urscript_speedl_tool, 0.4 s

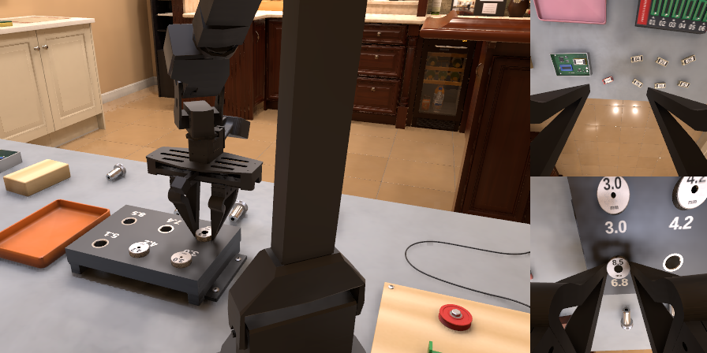R -79 317 532, 0 100 0, -94 0 34, 25. L -741 131 912, 2 100 0, -94 2 35, 66. Camera 370, 0 41 91, 100 -1 0

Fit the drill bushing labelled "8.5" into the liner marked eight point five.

speedl(in_tool([0.000, 0.000, -0.052, 0.01, 0.02, 0.00]), a=5) # right
rq_move(175) # right
speedl(in_tool([0.000, 0.000, 0.000, 0.00, 0.00, 0.00]), a=5) # left
rq_move(0) # left
